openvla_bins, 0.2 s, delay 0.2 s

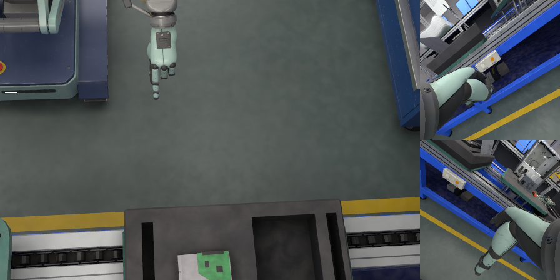R -483 -254 1188, -9 33 94, 7 94 -32, 96, tips 15 -12 123, 21 106 124, 4 106 125, -13 107 122. L -127 -162 1355, -6 51 86, -12 -86 50, 0, tips 33 -78 94, 28 -107 124, 5 -40 64, -10 -38 59. Camera 1849, 9 -33 -94

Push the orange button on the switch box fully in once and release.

128 128 128 128 128 128 255 128 128 128 128 128 128 128 128 128 128 128 128 124 162 132 108 130 122 0 128 128 128 128 128 128 128 128 128 128 128 128
